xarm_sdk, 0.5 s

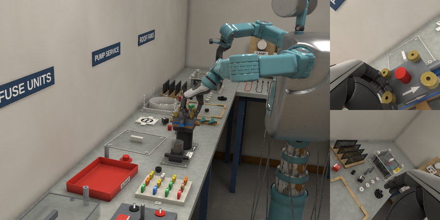R 427 -361 270, 0 0 -100, 26 -97 0, 96, tips 15 -12 123, 24 105 124, 6 106 125. L 450 242 179, 0 -1 -100, -96 -27 1, 17, tips 16 -31 124, 24 -63 125, 7 -62 125. Base. Camera 166 1733 699, 25 -92 -32, -96 -27 4
right.set_servo_cartesian([427.2, -360.5, 270.4, -180.0, 0.2, 15.2])
right.set_gripper_position(850)
right.move_thumb(15.1, -12.0, 123.1)
right.move_index(24.0, 105.4, 124.3)
right.move_middle(6.2, 106.3, 125.3)
left.set_servo_cartesian([450.4, 242.0, 179.2, 179.6, -0.4, -74.5])
left.set_gripper_position(149)
left.move_thumb(15.7, -30.9, 123.6)
left.move_index(23.8, -62.8, 124.8)
left.move_middle(6.7, -62.5, 125.2)
base.move(0.0, 0.0, 0.0)

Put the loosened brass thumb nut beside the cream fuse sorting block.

right.set_servo_cartesian([427.2, -360.8, 269.9, -179.9, 0.2, 15.2])
right.move_index(24.1, 105.5, 124.3)
right.move_middle(6.1, 106.3, 125.3)
left.set_servo_cartesian([451.7, 241.8, 180.4, 179.9, -0.1, -12.7])
left.set_gripper_position(17)
left.move_thumb(16.2, -42.4, 120.0)
left.move_index(22.7, -57.4, 123.4)
left.move_middle(6.3, -55.4, 122.7)
base.move(0.0, -0.1, 0.0)
